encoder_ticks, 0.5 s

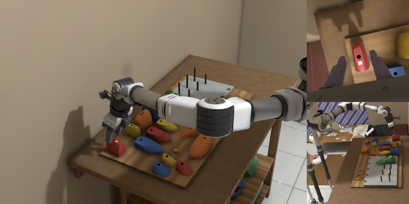R joints -58 99 101 83 86 63 -22, 867 169 92, 31 -2 -95, -6 -100 1, 47. Torso joints 631. Base. Camera 199 1065 928, 41 -74 -54, -89 -46 -4
1387,3173,3199,2996,3030,2767,1795,47,631,0,0,2048

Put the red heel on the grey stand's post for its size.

1400,3126,3240,2983,3072,2722,1786,47,631,0,0,2048
